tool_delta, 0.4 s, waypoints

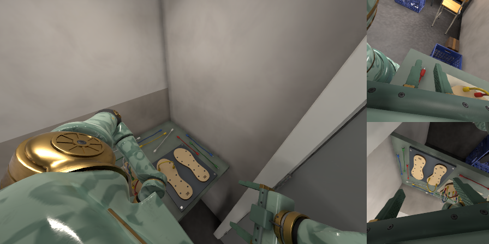R 161 400 123, -31 76 57, -37 45 -81, 100. L -211 547 59, -55 57 -61, -78 -9 62, 26. Base. Head 46 39. Camera 631, 0 63 78, 100 0 0

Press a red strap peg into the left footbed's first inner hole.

R500500500 L481494532501500511500
